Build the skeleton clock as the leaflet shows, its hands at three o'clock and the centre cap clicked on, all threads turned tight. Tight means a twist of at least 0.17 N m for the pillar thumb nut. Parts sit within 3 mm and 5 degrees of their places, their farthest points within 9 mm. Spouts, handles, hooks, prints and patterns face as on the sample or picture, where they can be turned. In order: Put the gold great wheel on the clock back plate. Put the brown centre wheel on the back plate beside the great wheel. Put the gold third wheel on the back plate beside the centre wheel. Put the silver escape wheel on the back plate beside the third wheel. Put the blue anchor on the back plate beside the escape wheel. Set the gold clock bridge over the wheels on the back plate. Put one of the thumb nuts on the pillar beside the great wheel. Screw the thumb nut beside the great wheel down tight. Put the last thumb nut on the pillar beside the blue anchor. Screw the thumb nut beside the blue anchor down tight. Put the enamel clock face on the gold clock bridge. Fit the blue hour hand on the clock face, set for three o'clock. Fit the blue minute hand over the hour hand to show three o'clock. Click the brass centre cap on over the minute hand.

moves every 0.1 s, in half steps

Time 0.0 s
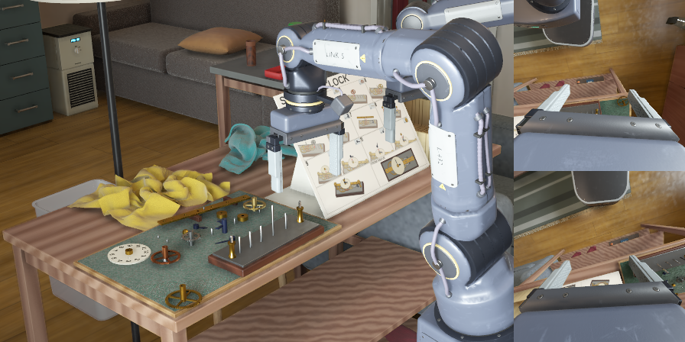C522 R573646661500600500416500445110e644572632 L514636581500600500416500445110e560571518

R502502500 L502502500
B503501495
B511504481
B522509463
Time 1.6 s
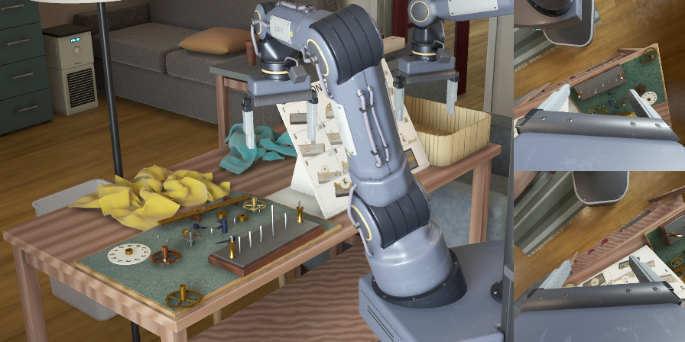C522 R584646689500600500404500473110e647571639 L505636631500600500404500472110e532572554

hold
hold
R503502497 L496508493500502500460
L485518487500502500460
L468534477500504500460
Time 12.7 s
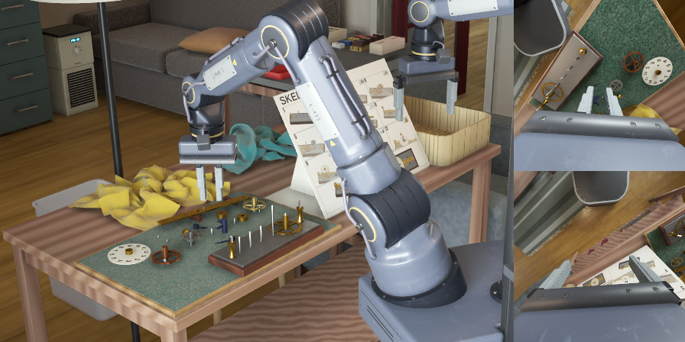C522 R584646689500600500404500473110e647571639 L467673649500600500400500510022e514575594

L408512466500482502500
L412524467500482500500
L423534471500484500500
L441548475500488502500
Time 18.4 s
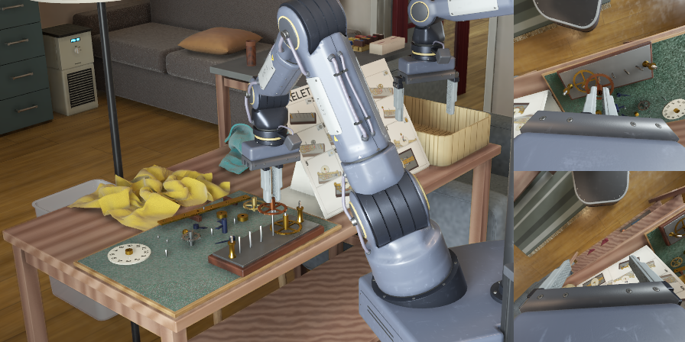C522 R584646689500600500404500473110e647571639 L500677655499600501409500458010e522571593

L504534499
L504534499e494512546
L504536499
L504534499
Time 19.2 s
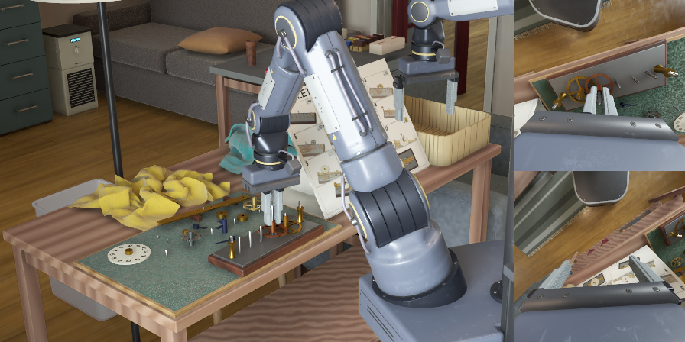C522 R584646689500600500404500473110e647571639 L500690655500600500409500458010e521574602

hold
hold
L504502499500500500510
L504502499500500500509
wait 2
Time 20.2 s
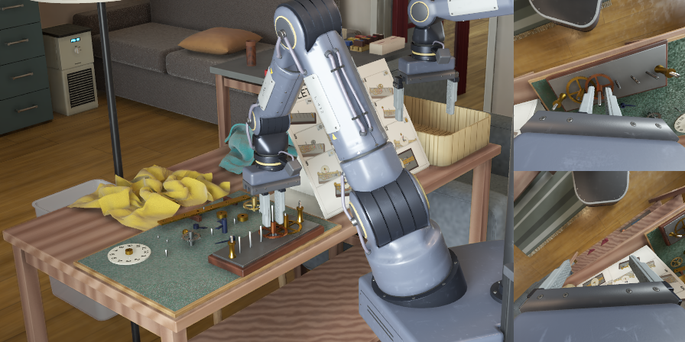C522 R584646689500600500404500473110e647571639 L500690655500600500409500458019e521574602

L504464499
L504444499
L502438501500500500503
L499444506500496500500
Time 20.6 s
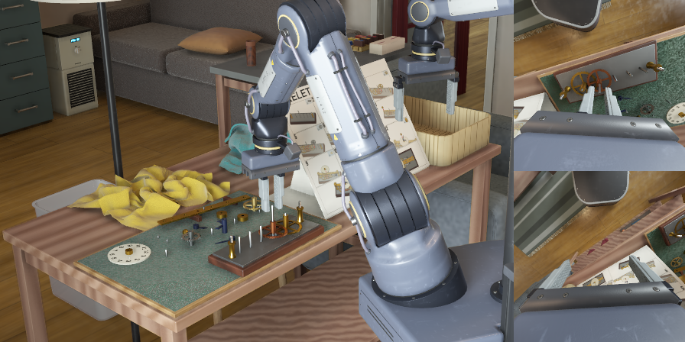C522 R584646689500600500404500473110e647571639 L500680655500600500409500458019e522572596

L491462525500490500500
L478482548498480500500
L467502569498472500500
L458514584500464500500
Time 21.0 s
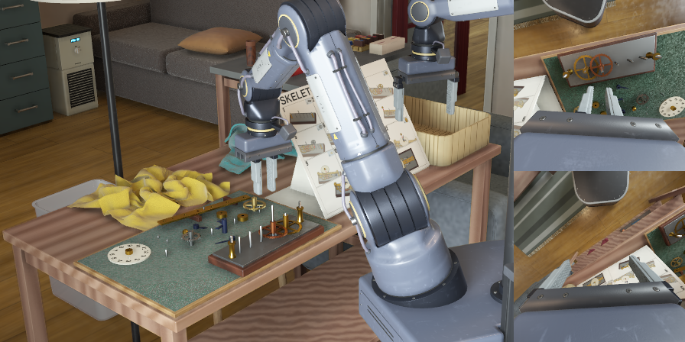C522 R584646689500600500404500473110e647571639 L495675665500600500415500447022e522573602

L459522590500462500500
L462524591500462502500
L475524594500462502500
L491522593502460501500
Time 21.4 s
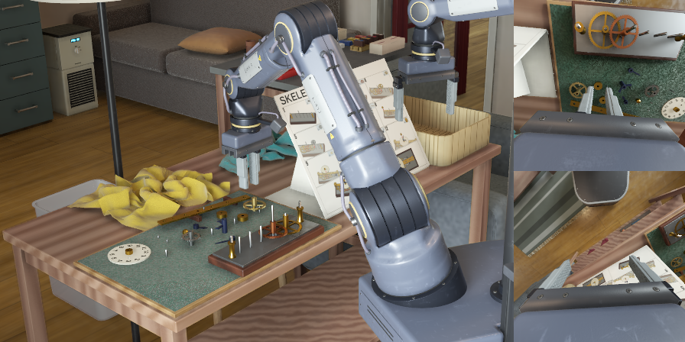C522 R584646689500600500404500473110e647571639 L487680684500600499433499426022e521582621

L508522585502462501500
L518526570502468500500
L519528547500480500500
L513528522
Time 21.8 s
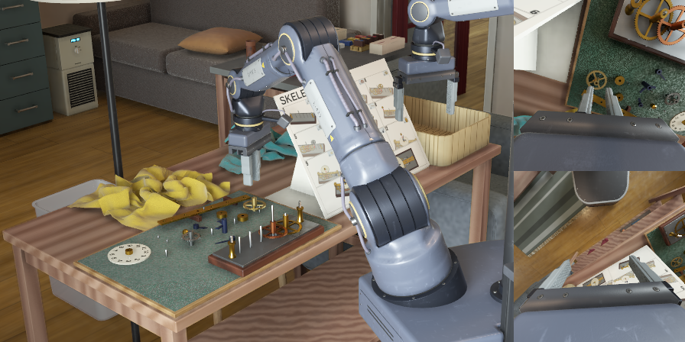C522 R584646689500600500404500473110e647570639 L489685699500600499451499413022e523591634

L507520504
L503512497502498501500
hold
L503500497500500500500
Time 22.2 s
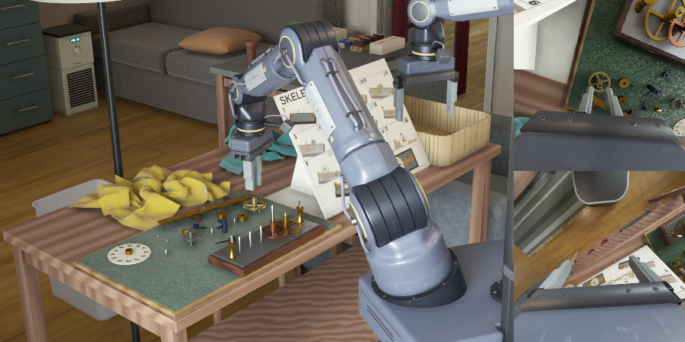C522 R584646689500600500404500473110e647570639 L490688700500600500453500412022e523592635

hold
hold
hold
L501512498
L501524498
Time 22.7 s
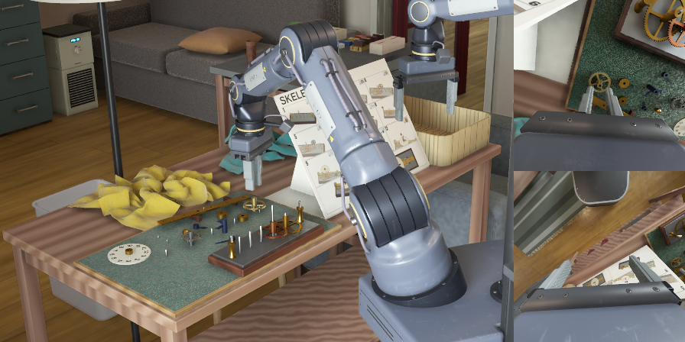C522 R584646689500600500404500473110e647570639 L490688700500600500452500412022e523592635

L503536497
L503536497502500501500
L503534495
L503526495
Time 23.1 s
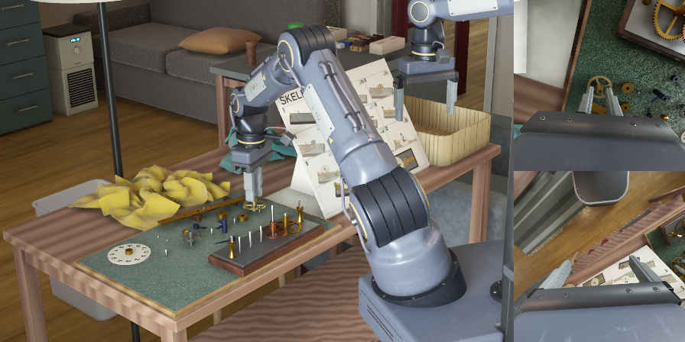C522 R584646689500600500404500473110e647570639 L490696700500600500452500412022e522595637

L503514497
hold
hold
L503500497500500500478
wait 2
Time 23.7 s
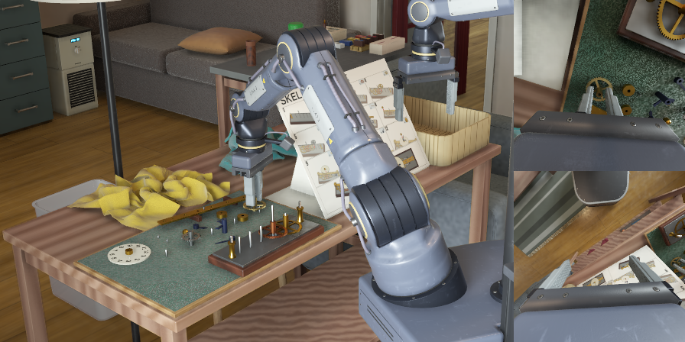C522 R584646689500600500404500473110e647570639 L490697699500600500452500412022e522595638

hold
hold
hold
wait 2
L504488499
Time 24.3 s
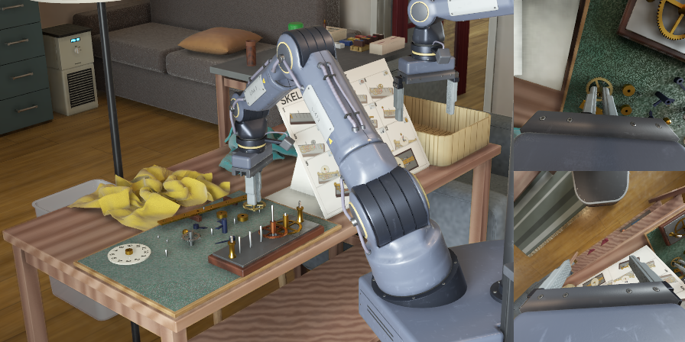C522 R584646689500600500404500473110e647570639 L490697699500600500452500412010e522595638

L503474497
L501458487500496500500
L497450470500488500500
L495452442500476500500
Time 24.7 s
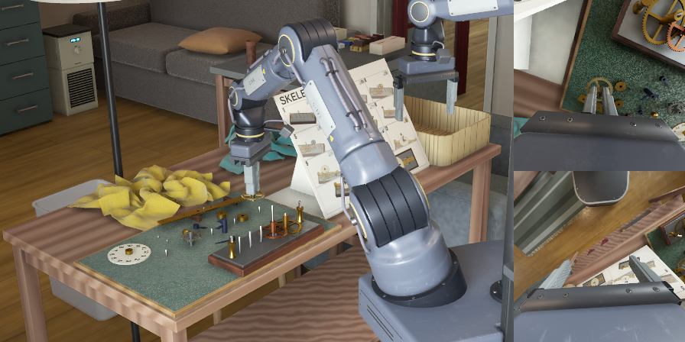C522 R584646689500600500404500473110e647570639 L489689696500600501457501410010e522591634

L492458414498466500500
L490468398498460500500
L490474389498454500500
L499476389500450500500
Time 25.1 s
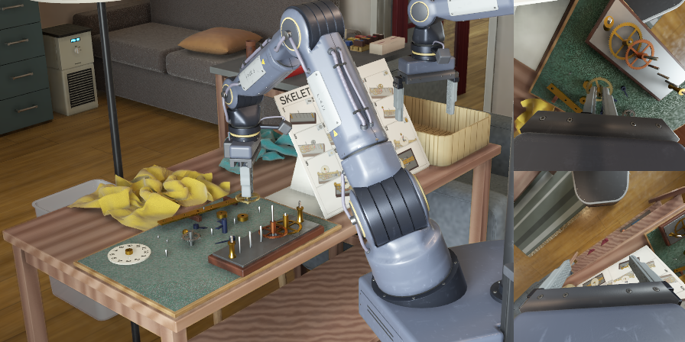C522 R584646689500600500404500473110e647571639 L487683678500600500481500402010e524580620

L507476391500446500500
L522474394498442500500
L533476404498440500500
L537486421498446500500
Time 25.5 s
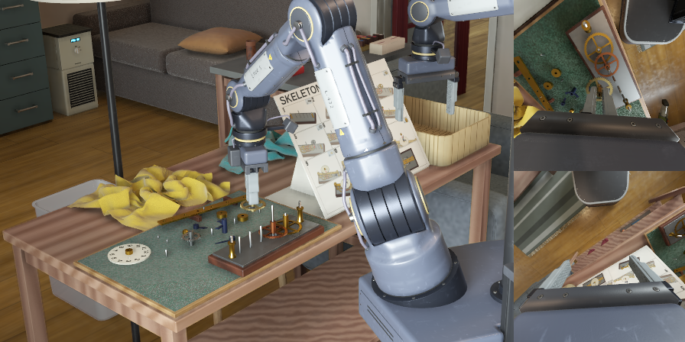C522 R584646689500600500404500473110e647571639 L491677654500600500527500404010e527571602

L531500439498458500500
L520512464498476500500
L510518483500488502500
L505514495
